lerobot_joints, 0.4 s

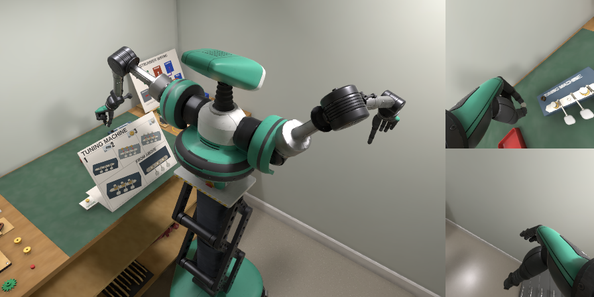R joints 15 147 -28 112 -28 35 163, 391 -450 418, 0 0 -100, 100 0 0, 96, tips 15 -12 123, 21 106 124, 4 106 125, -13 107 122, -28 104 102. L joints 19 117 -94 87 67 -24 102, 15 786 109, -17 -2 -98, 9 -100 0, 1, tips 15 -35 124, 16 -58 126, 7 -44 68, -10 -41 60, -21 -41 55. Torso joints 401. Base. Camera -755 -535 1092, 64 45 -62, 60 -80 5
{"right_j1.pos": 15.4, "right_j2.pos": 146.9, "right_j3.pos": -28.4, "right_j4.pos": 112.1, "right_j5.pos": -27.7, "right_j6.pos": 34.8, "right_j7.pos": 163.2, "right_grip.pos": 100, "right_thumb_x.pos": 14.9, "right_thumb_y.pos": -12.0, "right_thumb_z.pos": 123.1, "right_index_x.pos": 21.1, "right_index_y.pos": 105.6, "right_index_z.pos": 124.2, "right_middle_x.pos": 3.9, "right_middle_y.pos": 106.3, "right_middle_z.pos": 125.3, "right_ring_x.pos": -12.5, "right_ring_y.pos": 106.7, "right_ring_z.pos": 121.6, "right_little_x.pos": -28.2, "right_little_y.pos": 104.4, "right_little_z.pos": 102.2, "left_j1.pos": 19.2, "left_j2.pos": 117.1, "left_j3.pos": -93.5, "left_j4.pos": 87.0, "left_j5.pos": 67.4, "left_j6.pos": -24.4, "left_j7.pos": 101.6, "left_grip.pos": 1, "left_thumb_x.pos": 15.0, "left_thumb_y.pos": -34.9, "left_thumb_z.pos": 124.5, "left_index_x.pos": 15.8, "left_index_y.pos": -57.9, "left_index_z.pos": 125.9, "left_middle_x.pos": 6.6, "left_middle_y.pos": -43.7, "left_middle_z.pos": 68.0, "left_ring_x.pos": -9.8, "left_ring_y.pos": -40.9, "left_ring_z.pos": 60.4, "left_little_x.pos": -21.3, "left_little_y.pos": -40.5, "left_little_z.pos": 54.8, "t1.pos": 401.0, "forward.pos": 0.0, "left.pos": 0.0, "turn_left.pos": 0.0}

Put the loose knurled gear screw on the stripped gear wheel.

{"right_j1.pos": 15.3, "right_j2.pos": 147.0, "right_j3.pos": -28.3, "right_j4.pos": 112.0, "right_j5.pos": -27.7, "right_j6.pos": 34.8, "right_j7.pos": 163.2, "right_grip.pos": 100, "right_thumb_x.pos": 14.9, "right_thumb_y.pos": -12.0, "right_thumb_z.pos": 123.1, "right_index_x.pos": 21.1, "right_index_y.pos": 105.6, "right_index_z.pos": 124.3, "right_middle_x.pos": 3.9, "right_middle_y.pos": 106.3, "right_middle_z.pos": 125.3, "right_ring_x.pos": -12.6, "right_ring_y.pos": 106.7, "right_ring_z.pos": 121.6, "right_little_x.pos": -28.2, "right_little_y.pos": 104.3, "right_little_z.pos": 102.2, "left_j1.pos": 19.8, "left_j2.pos": 118.0, "left_j3.pos": -99.5, "left_j4.pos": 84.6, "left_j5.pos": 75.2, "left_j6.pos": -7.4, "left_j7.pos": 98.1, "left_grip.pos": 0, "left_thumb_x.pos": 16.9, "left_thumb_y.pos": -41.9, "left_thumb_z.pos": 123.5, "left_index_x.pos": 16.7, "left_index_y.pos": -51.9, "left_index_z.pos": 124.0, "left_middle_x.pos": 6.5, "left_middle_y.pos": -43.6, "left_middle_z.pos": 68.2, "left_ring_x.pos": -9.9, "left_ring_y.pos": -41.1, "left_ring_z.pos": 60.3, "left_little_x.pos": -20.7, "left_little_y.pos": -40.0, "left_little_z.pos": 55.0, "t1.pos": 401.0, "forward.pos": 0.1, "left.pos": 0.0, "turn_left.pos": 0.0}
